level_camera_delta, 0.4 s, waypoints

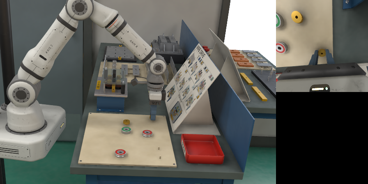R 104 668 1367, 0 100 -1, -2 1 100, 25. Base. Camera 685, 2 38 92, 100 -6 0

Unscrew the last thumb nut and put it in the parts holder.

R499504500500500500512 B500500500
